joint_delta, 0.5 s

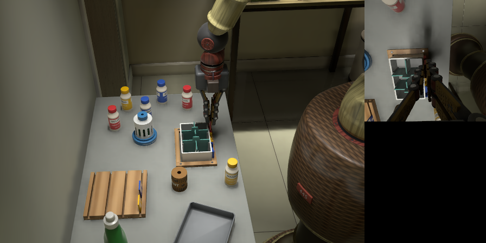R joints 50 9 40 108 0 23 -116, 312 -331 86, 0 0 -100, -92 40 0, 3. Torso joints 282. Base. Camera 797 497 914, -32 -68 -66, -90 44 -2

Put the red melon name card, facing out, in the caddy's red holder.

R498515506491495492507497 B500500500
